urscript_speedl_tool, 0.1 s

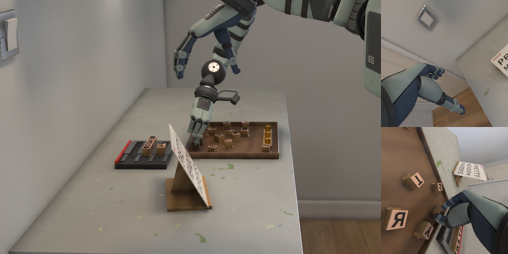R -4 512 1648, -34 94 2, -8 -1 -100, 5, tips 13 27 104, 13 52 105, 5 37 56, -8 34 50. L 23 212 1098, 0 100 0, 100 0 9, 81, tips 13 10 103, 18 -89 104, 3 -89 105, -11 -90 102. Base. Camera 540, -1 28 96, 100 4 0

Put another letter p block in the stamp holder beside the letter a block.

speedl(in_tool([-0.046, 0.020, -0.096, 0.00, 0.00, 0.00]), a=5) # right
rq_move(255) # right
set_thumb([0.000, 0.000, 0.000]) # right
set_index([0.000, 0.000, 0.000]) # right
set_middle([0.000, 0.000, 0.000]) # right
set_ring([0.000, 0.005, -0.015]) # right
speedl(in_tool([0.000, 0.000, 0.000, 0.00, 0.00, 0.00]), a=5) # left
rq_move(0) # left
set_thumb([0.000, 0.000, 0.000]) # left
set_index([0.000, 0.000, 0.000]) # left
set_middle([0.000, 0.000, 0.000]) # left
set_ring([0.000, 0.000, 0.000]) # left
set_base([0.000, 0.000, 0.00])
